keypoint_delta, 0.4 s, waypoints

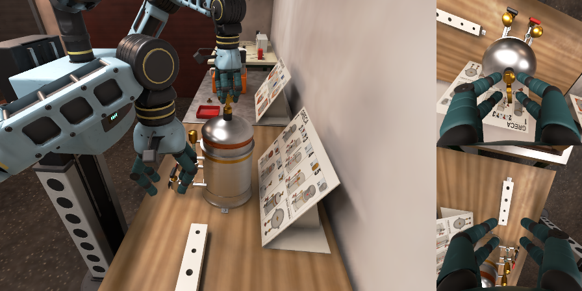R -99 303 342, 0 100 0, -100 0 -7, 36, tips 19 -26 131, 19 26 131, -19 26 131, -19 -26 131. L 23 261 663, 0 100 0, -22 0 97, 22, tips 19 19 131, 19 -20 131, -19 -19 131, -19 19 131. Base. Camera 634, -1 55 84, 100 2 0

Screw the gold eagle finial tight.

R500500500505500500496500500t500500500i500500500m500499499r500500500 L500500500503500492499500508t500496500i500504500m500505500r500496500 B500500500
